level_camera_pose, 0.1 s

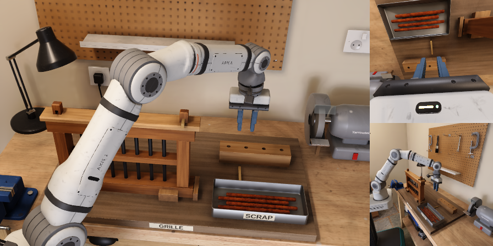R 189 744 1028, 0 100 0, -100 0 9, 26. Camera 1001, 1 58 81, 100 -1 0
R547686507500600500400500509026

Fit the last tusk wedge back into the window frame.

R547700507500600500400500509026
